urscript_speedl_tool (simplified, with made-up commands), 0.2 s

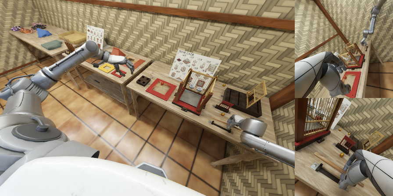R 584 676 306, 0 100 0, 56 0 83, 0, tips 18 41 122, 19 63 123, 7 48 68, -11 46 60. L -136 408 561, 34 94 4, -93 34 -12, 44, tips 14 -20 134, 25 -81 136, 6 -81 135, -11 -82 131. Base. Camera 735, 0 77 64, 100 0 0

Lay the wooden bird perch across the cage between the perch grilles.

right: speedl(in_tool([0.002, -0.004, -0.228, 0.00, 0.00, 0.00]), a=5)
right: rq_move(255)
right: set_thumb([0.000, 0.000, 0.000])
right: set_index([0.000, 0.000, 0.000])
right: set_middle([0.000, 0.000, 0.000])
right: set_ring([0.000, 0.000, 0.000])
left: speedl(in_tool([0.000, 0.000, 0.000, 0.00, 0.00, 0.00]), a=5)
left: rq_move(145)
left: set_thumb([0.000, 0.000, 0.000])
left: set_index([0.000, 0.000, 0.000])
left: set_middle([0.000, 0.000, 0.000])
left: set_ring([0.000, 0.000, 0.000])
set_base([0.000, 0.000, 0.00])
